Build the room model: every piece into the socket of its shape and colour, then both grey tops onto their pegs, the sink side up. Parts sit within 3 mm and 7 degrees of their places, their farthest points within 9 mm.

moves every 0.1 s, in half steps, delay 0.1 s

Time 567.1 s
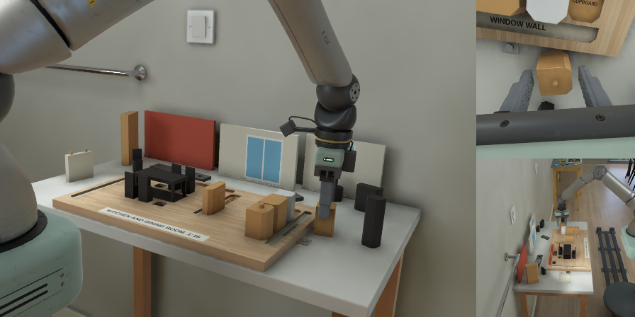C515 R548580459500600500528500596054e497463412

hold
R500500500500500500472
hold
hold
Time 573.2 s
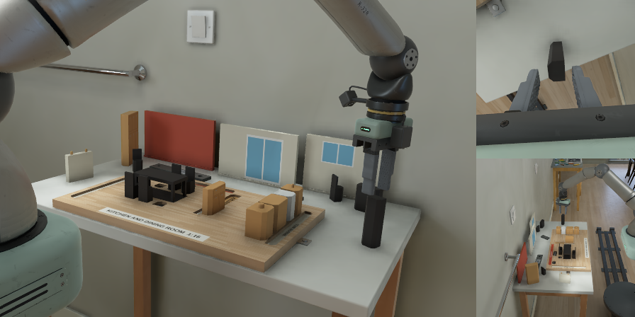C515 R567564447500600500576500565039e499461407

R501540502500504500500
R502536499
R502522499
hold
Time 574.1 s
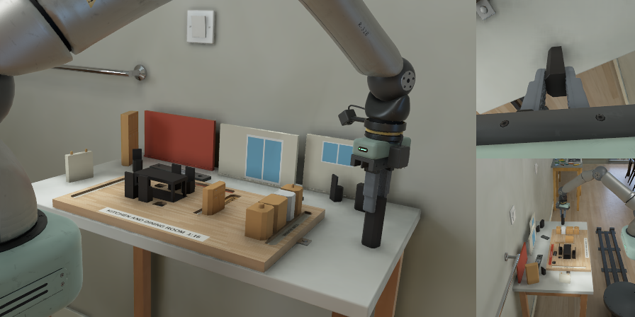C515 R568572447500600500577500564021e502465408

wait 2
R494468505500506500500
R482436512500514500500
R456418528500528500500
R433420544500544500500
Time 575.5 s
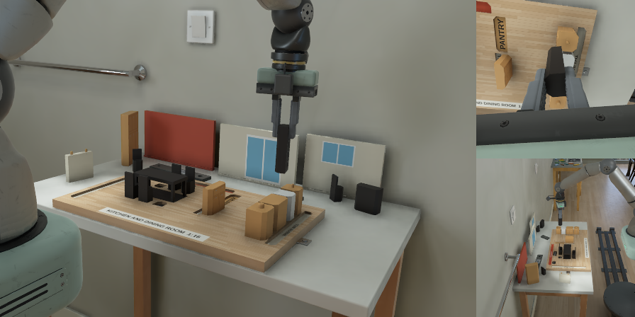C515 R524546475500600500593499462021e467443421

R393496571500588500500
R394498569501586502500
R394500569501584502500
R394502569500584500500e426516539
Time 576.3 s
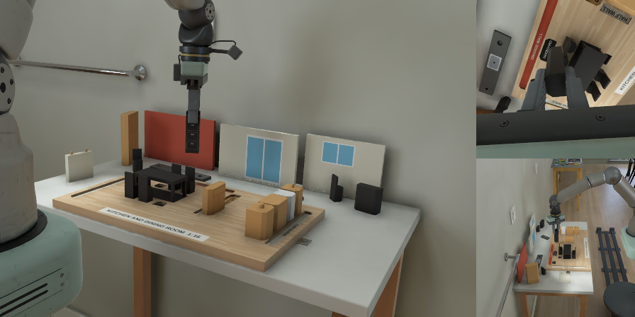C515 R477547506500600500491500400021e436448437

R408554561502550499500
R423570551500538500500
R452570533501520502500
R478556515501506502500
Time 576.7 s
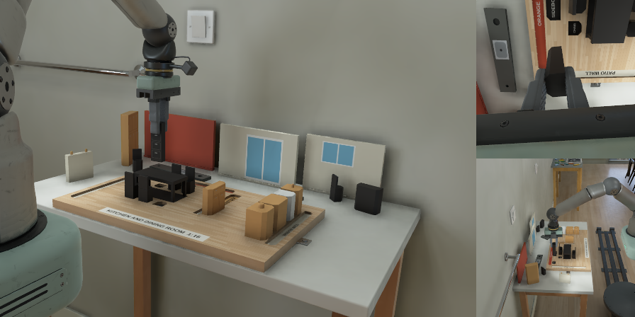C515 R456558520500600499454499411021e424458446

R493532503
hold
hold
R502498499
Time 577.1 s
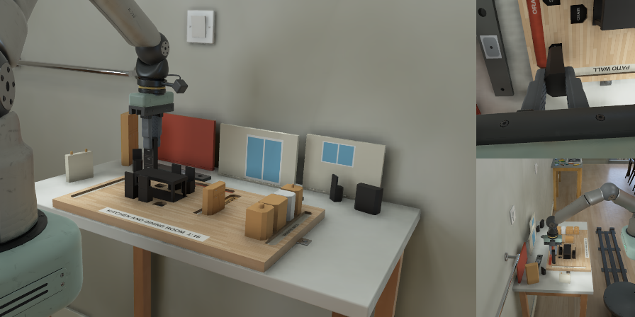C515 R453566522499600500452500413021e423463449

hold
R502502499
R503508497500502500500
R503514497
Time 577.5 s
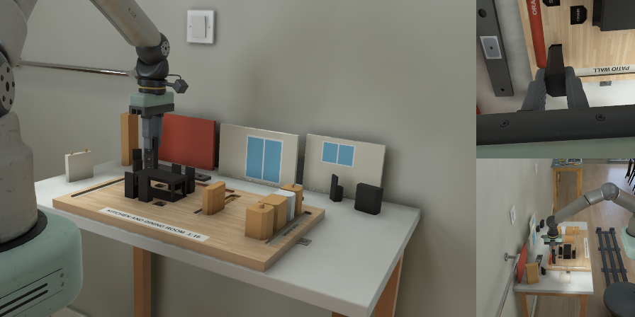C515 R454566521499600500451500413021e423463449

R502516499
R500510500
hold
hold
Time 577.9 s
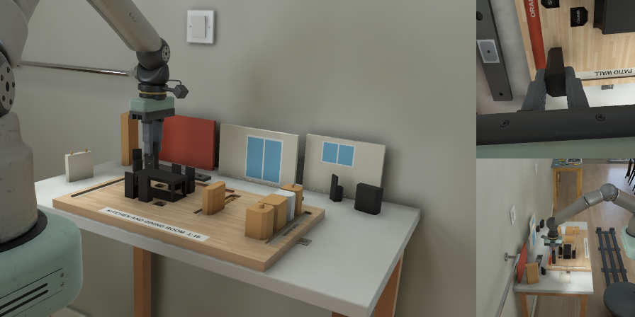C515 R454569521499600500451500413021e423464450

R500500500500500500510
R500500500500500500509
hold
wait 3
R500468500
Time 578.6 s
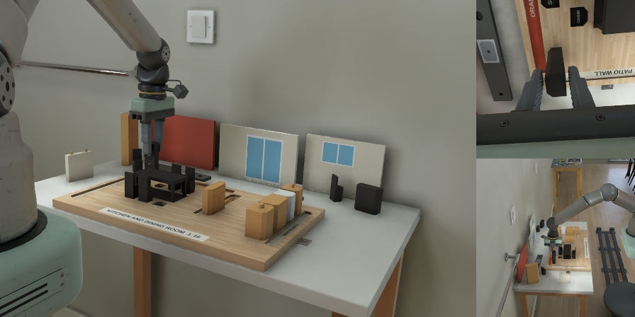C515 R454569521499600500451500413030e423464450

R496434501
R476410502502502499500
R448410503500506500508
R414440505499510498500
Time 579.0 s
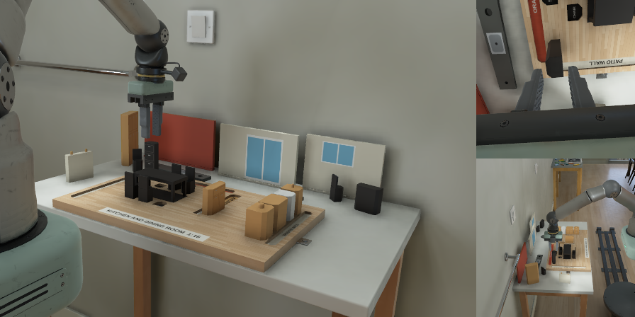C515 R452557521500600501450500413030e422458446

R389480509499512498519
R377512509500514500500
R381532508500514500518
R391554508500512500500
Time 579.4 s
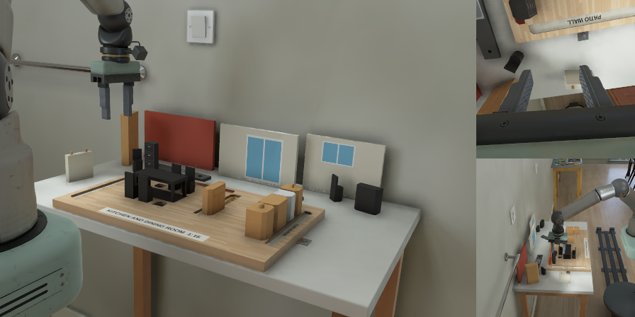C515 R429550523500600500443500418056e410456442

R405570507500508500510
R441568503e463540514
R473558501
R493532501
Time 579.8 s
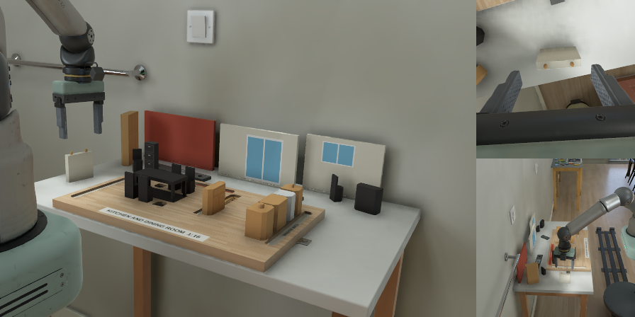C515 R409563524501600500438500422084e399464444

R499510498
hold
hold
R500520500
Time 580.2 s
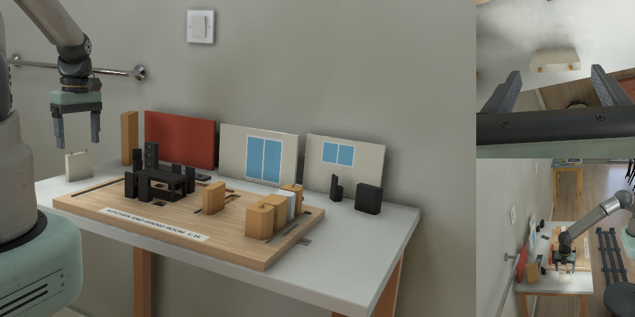C515 R408568524500600500438500422084e399466445

R502540499
R502546499
R503540500
R500524500
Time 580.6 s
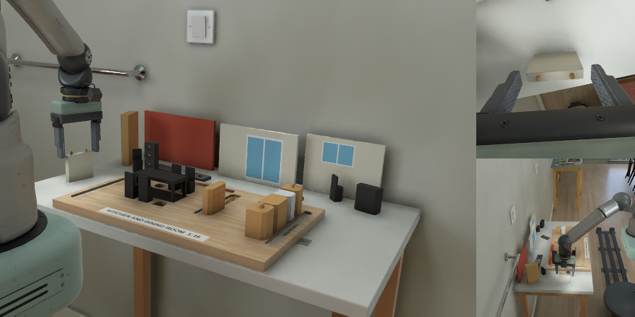C515 R408575524500600500438500422084e398469447

hold
hold
R500498500500500500472
hold
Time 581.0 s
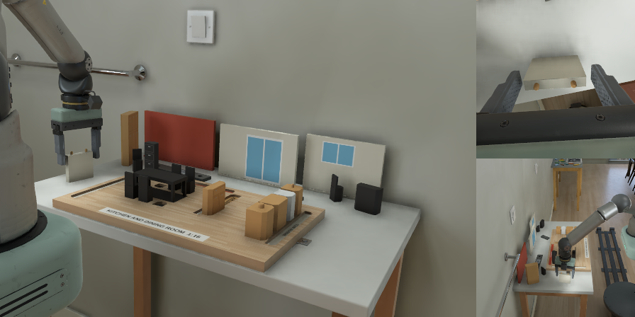C515 R408578524500600500438500422084e398471448

hold
hold
hold
hold
R507468497
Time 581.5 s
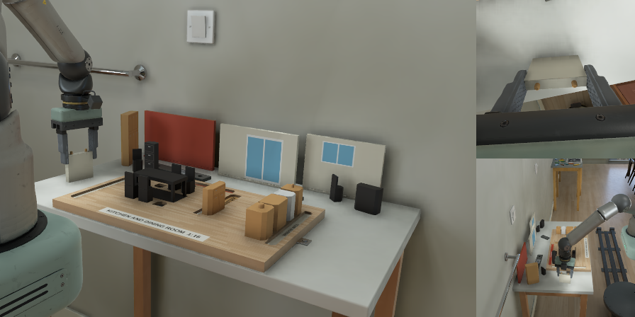C515 R408577524500600500438500422067e398471448

R520436489
R544420472
R571424454498498501500
R592438442498496501500
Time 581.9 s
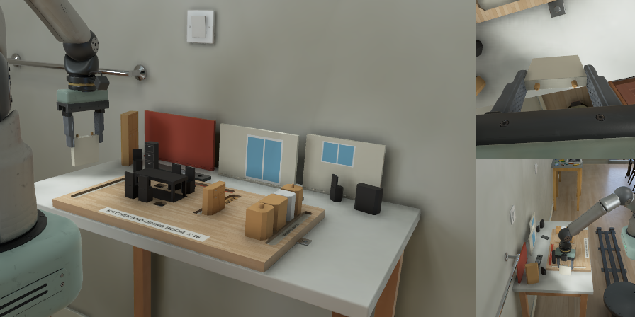C515 R415564520500600500438500422067e401462443

R602458436500494500500
R606474433499494498500
R607482432499492498500
R609490431498492501500
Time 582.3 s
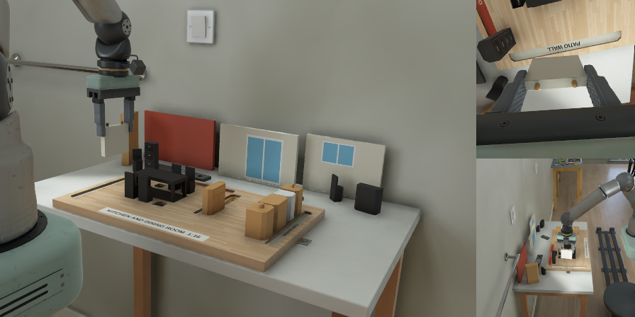C515 R438555505500600500442500419067e411448435

R609494431498492501500
R607498432499492498500
R606502431499492498500
R609510431500494500500e548488490
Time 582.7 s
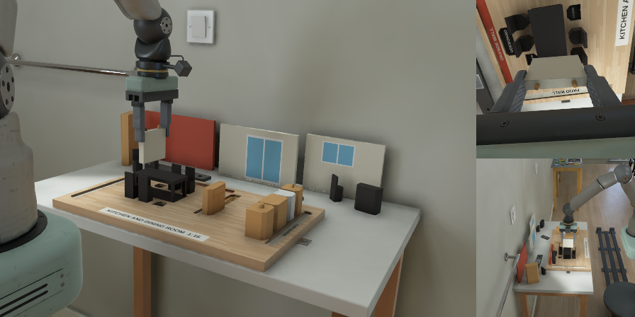C515 R462554490500600500447500415067e424441429

R606520433500494500500
R595542439499494498500
R583562447
R552568466500498500500
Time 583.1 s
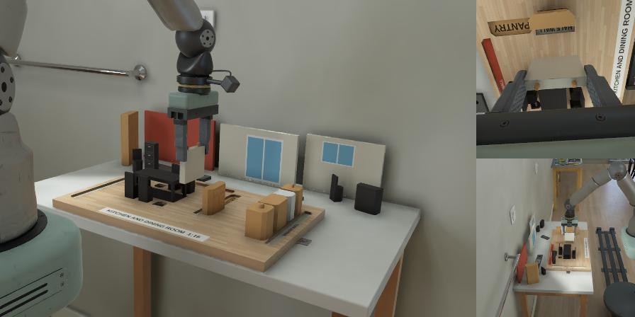C515 R485561475500600500451500413067e435440429

R523558484
R506532495
hold
R500500500
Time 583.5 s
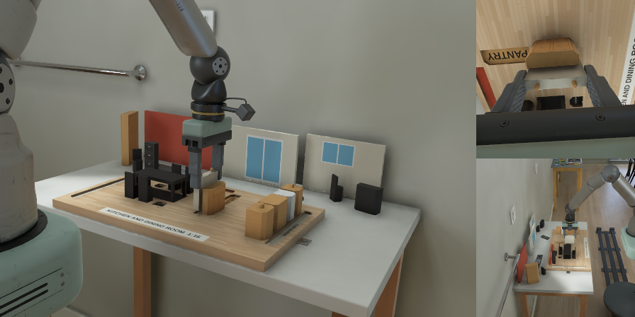C515 R490572472500600500452500413067e443446434

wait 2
R500502500
R501508502
R501514502
R500516500
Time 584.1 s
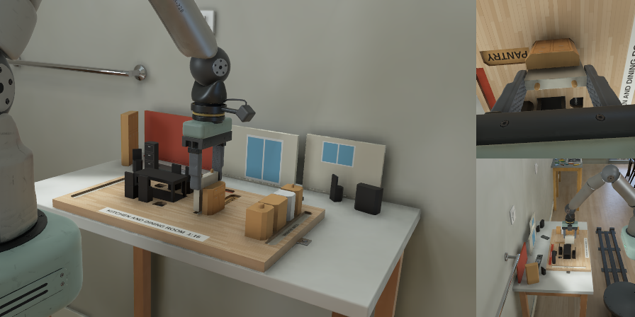C515 R490572472500600500451500413067e443446434

R500510500
hold
hold
R500500500500500500510
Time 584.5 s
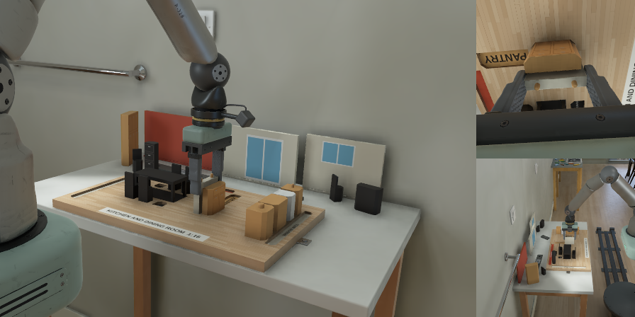C515 R490575472500600500451500413067e444447435

R500500500500500500509
hold
hold
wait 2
R500470500
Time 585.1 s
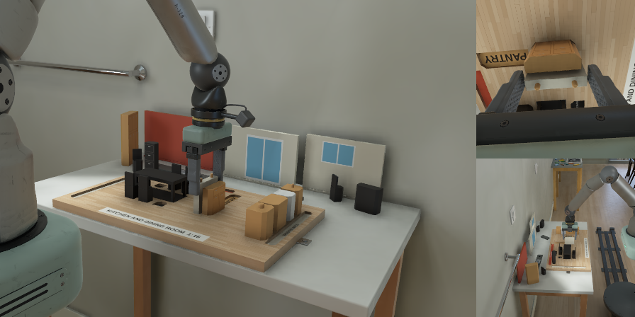C515 R490575472500600500451500413076e444447435

R507442502500502500500
R536430507502508499500
R571436515503518497497
R597460522506538495500
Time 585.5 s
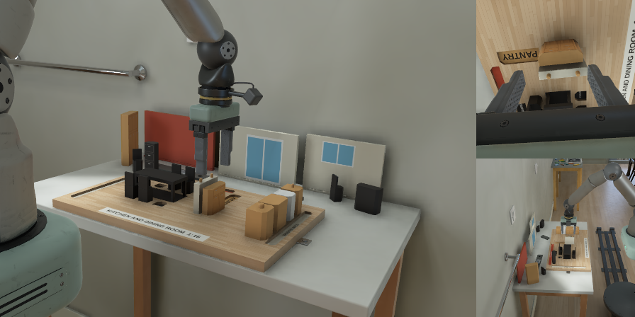C515 R495562473501600501447501415076e443443431

R612488528509558492500
R618504529512570493497
R618508526516576495500
R612510525519578495500
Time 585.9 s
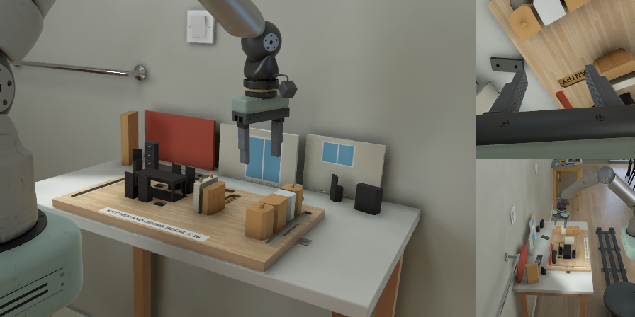C515 R520560479507600506416509447070e450450436

R607512525520578497500
R605512526522578498500
R608514526524578501500
R611516526525578503500
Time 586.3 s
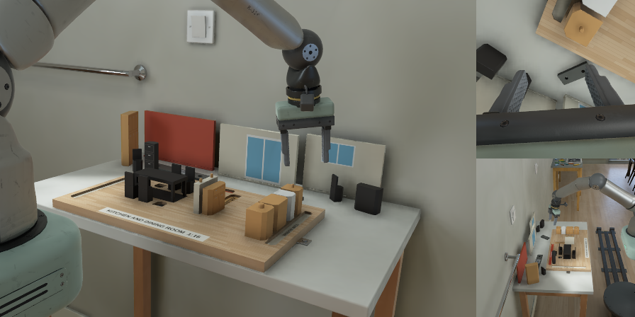C515 R544562485514598515401513506070e461461442

R614518527525574503500
R615522528524566504500
R610528525521556504500
R583532518515538503500
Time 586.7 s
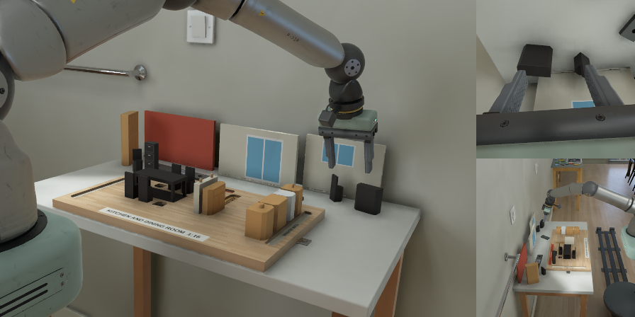C515 R569566491521595523418504557070e476478444

R551530513508520501500
R523520507
hold
R500500500502500499500
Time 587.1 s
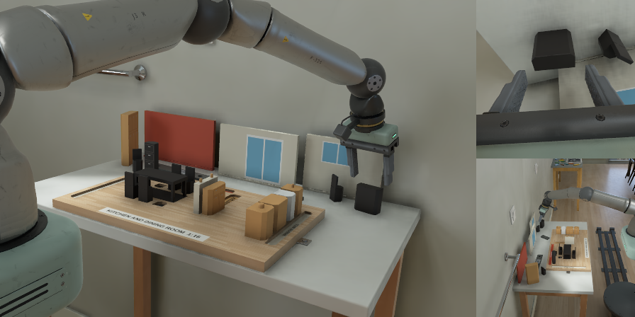C515 R579571493523594524427500568070e486491443

hold
R500504500
R500518500500496500500
R502534499500494500500
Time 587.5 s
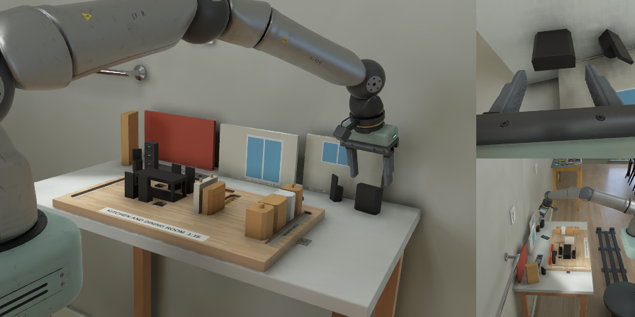C515 R579572493523594525426500568070e486491443

R503538497
R502534499
R498520501
hold
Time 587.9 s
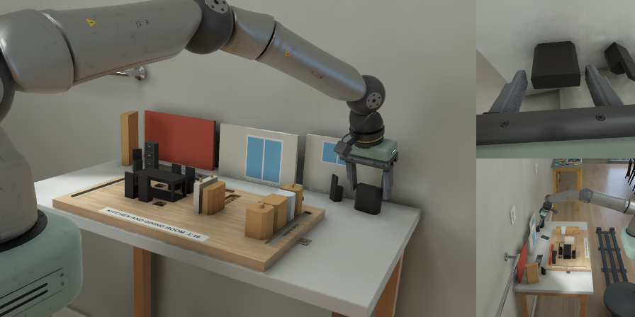C515 R579580492523594525425500566070e488494442

R500500500
R502500499500498500472
hold
hold
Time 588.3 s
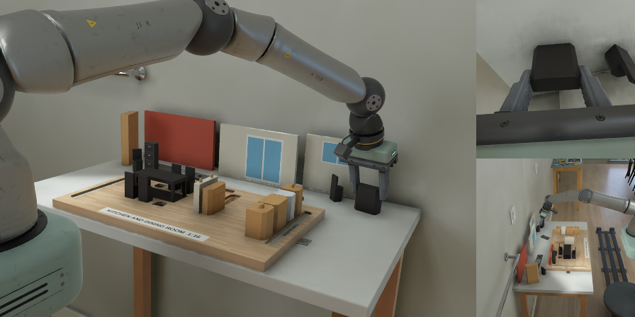C515 R579580492522594526424500566053e488495442

hold
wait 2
R486472501496490498500
R465446505490474498500
R435442511481452495500e450446517
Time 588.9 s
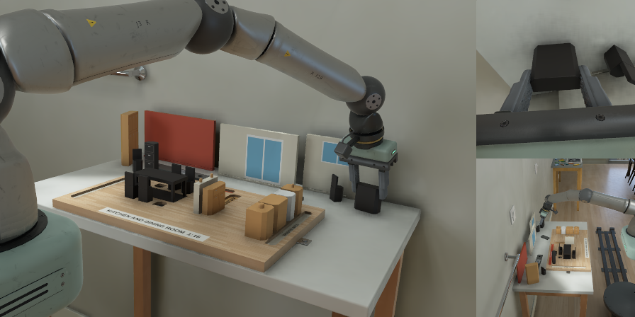C515 R578578492522594525422501563053e487493443

R412460514474432493500e435448524
R403474516472422494500
R408486513472420497500
R415496512473420498500
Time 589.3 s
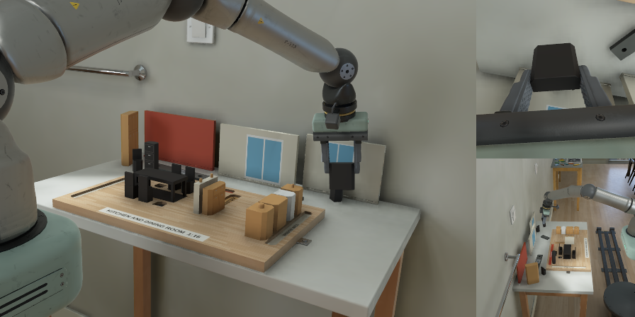C515 R561568495517597518403513520053e475481447

R419500511476420502500
R422502511477420503500
R423504510478420505500
R425502512481418508500
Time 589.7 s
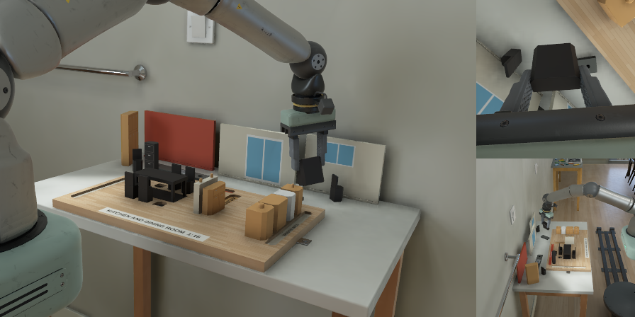C515 R542568498509599507410511457053e467475448

R426502510482418509500
R428504509483418511500
R426504510486418514500
R426504510485420517500
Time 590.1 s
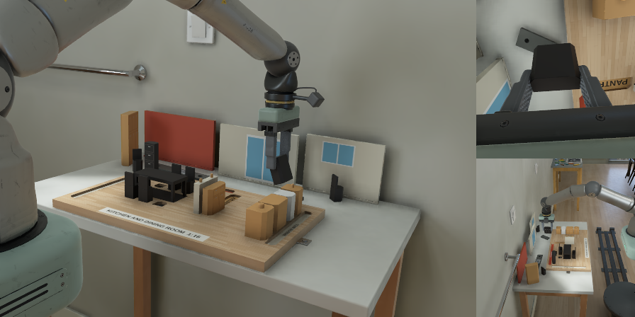C515 R526568500502600496454498411053e462473449

R425504512487420518500
R422506511491418520500
R419506511493420523500
R416506513493420526500e481506508
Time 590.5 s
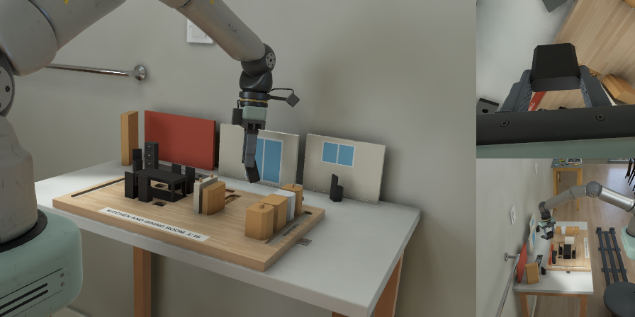C515 R509569503494599485516486402053e459472449

R412506514493420526500e480508511
R400508516496422527500e480506511
R396512517497430528500e476508509
R412516514499450521500
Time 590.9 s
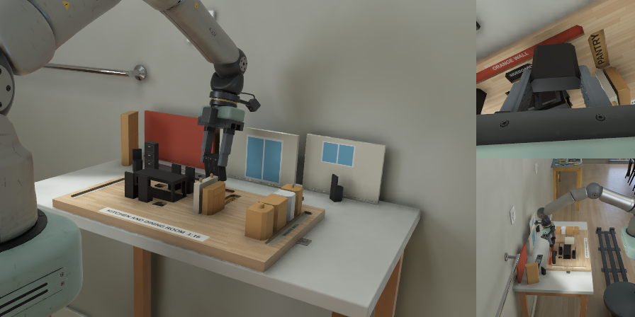C515 R489571506487596475572492431053e455473451

R439516510500472513500
R470508504
hold
R500500500500500500500
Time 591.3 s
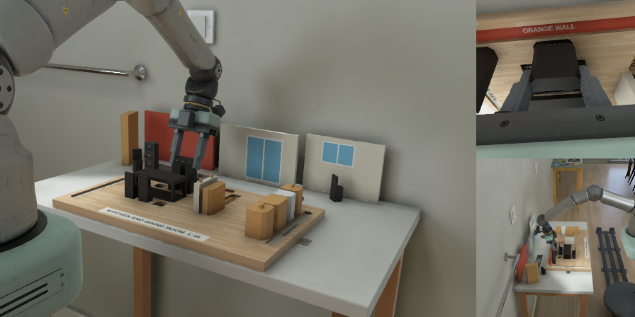C515 R474574508484594470587500451053e452475453

hold
hold
R498504501
R498508501
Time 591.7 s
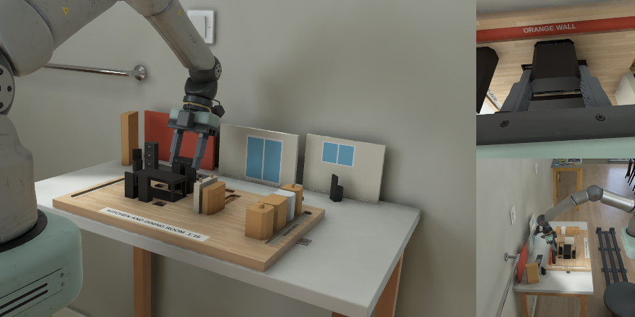C515 R474574508484594470587500451053e452475453

R498514501
R500516500
R500512500
hold
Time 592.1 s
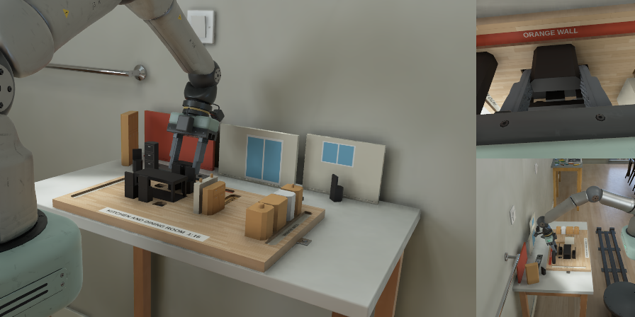C515 R474577508484594470587500451053e452476454

hold
R500500500500500500510
R500500500500500500509
hold
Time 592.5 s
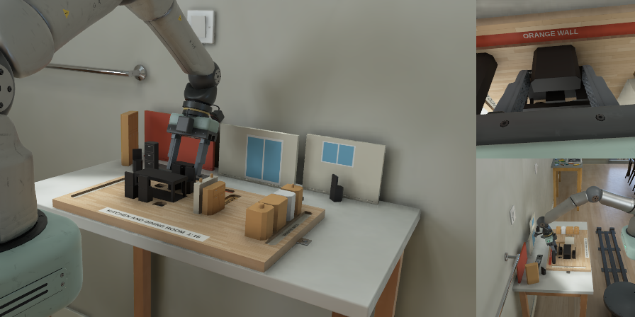C515 R474577508484594470587500451063e452476454

hold
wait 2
R500472500
R500440503
R495414507503500500500
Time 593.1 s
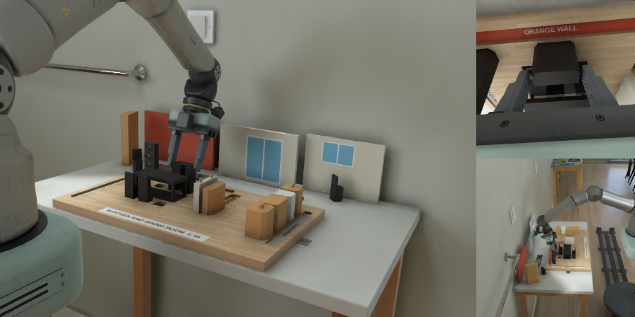C515 R474573508484594470587500451062e452475454

R487406518507496499491
R465424549517492496500
R441454580525488496489
R430474595531484493500
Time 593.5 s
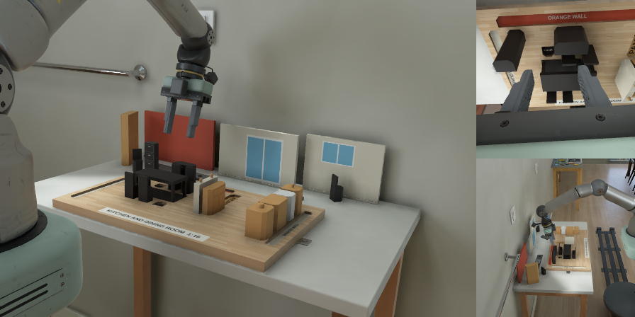C515 R468555516486597479589503455042e448466449

R429484597534484491500
R431488599537482488500
R429492600538482487500
R429490600537482486500
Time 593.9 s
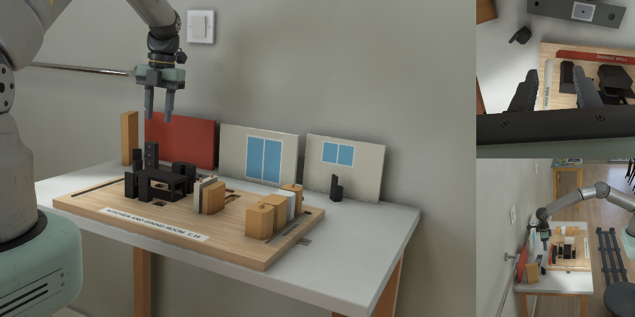C515 R453552538495600503595506469042e439466451

R428490599534482485500
R429492597530484486500
R433494592527488489500
R448500572519492492500
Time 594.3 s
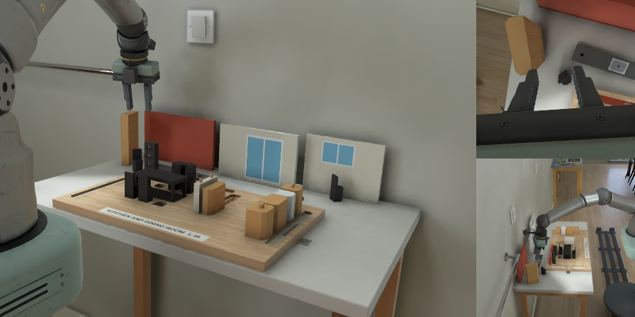C515 R437549559503596527598502482042e430472455

R465504549509496495500
R482504525
R496502508502500499500
hold
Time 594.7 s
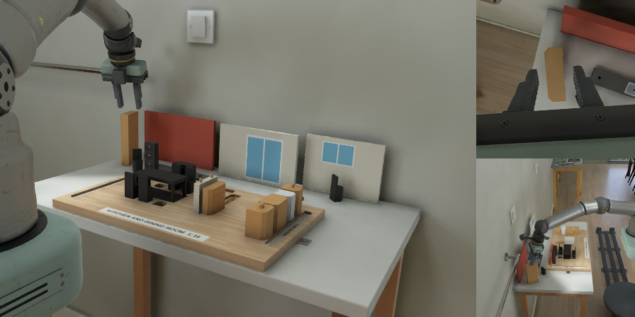C515 R430550568505594533599500485042e425482459

hold
R498526501
R498548504
R500556503
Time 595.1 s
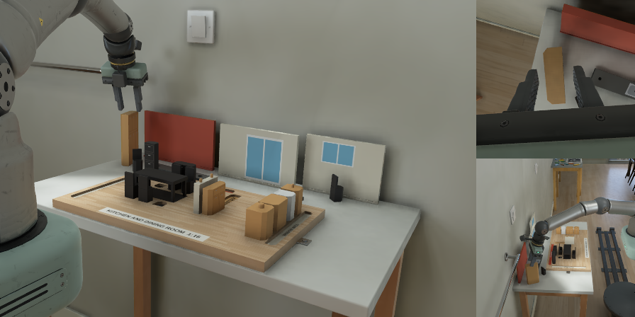C515 R430553569505594533599500485042e425483459

R500548500
R500526500
R500508500
R500500500
